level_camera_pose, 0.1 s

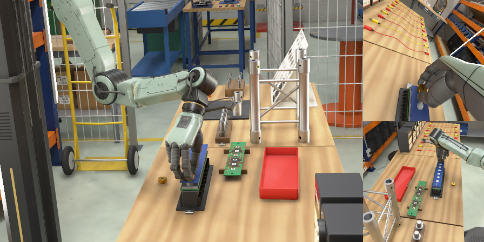R -15 634 1547, 0 100 0, -53 0 -85, 16, tips 16 38 148, 31 72 149, 8 74 150, -13 52 67. Camera 736, -2 30 95, 100 6 0
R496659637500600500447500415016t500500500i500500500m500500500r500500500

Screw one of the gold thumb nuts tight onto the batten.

R496659637500600500447500415002t502506498i500497499m500497499
